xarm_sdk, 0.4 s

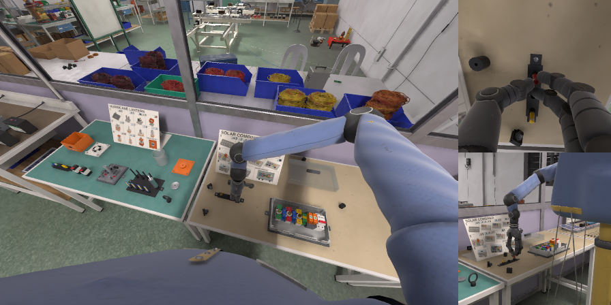R 513 69 53, 0 0 -100, -100 -1 0, 0, tips 0 -12 176, 15 13 178, -15 5 177. Base. Camera 133 16 905, 62 16 -77, 24 -97 0
arm.set_servo_cartesian([513.3, 68.9, 53.3, 179.9, 0.0, -89.7])
arm.set_gripper_position(0)
arm.move_thumb(0.0, -11.6, 176.2)
arm.move_index(15.2, 13.2, 178.0)
arm.move_middle(-15.2, 5.4, 176.8)
base.move(0.0, 0.0, 0.0)

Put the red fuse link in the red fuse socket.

arm.set_servo_cartesian([507.7, 16.2, 91.4, 179.8, -0.1, -89.7])
arm.move_thumb(0.0, -8.7, 175.1)
arm.move_index(15.2, 9.5, 176.9)
arm.move_middle(-15.2, 5.8, 177.3)
base.move(0.0, -0.1, 0.0)
